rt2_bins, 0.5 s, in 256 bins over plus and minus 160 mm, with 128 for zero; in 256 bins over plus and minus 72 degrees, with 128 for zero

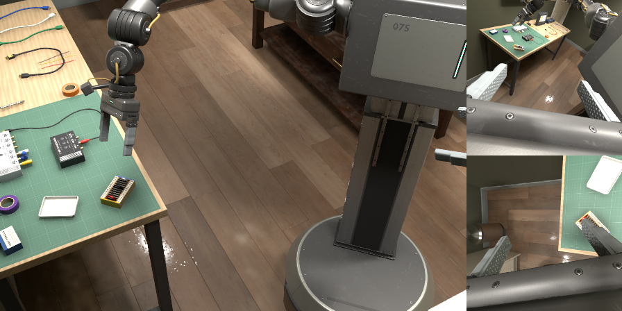R 399 -675 1017, 50 -2 -87, -49 -83 -26, 110. L 422 65 1268, -30 -90 -32, -95 28 13, 110. Camera 1246 -91 1919, -69 -22 -69, -31 95 0

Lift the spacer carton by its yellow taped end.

0 106 92 32 121 148 57 0 128 128 128 128 128 128 0
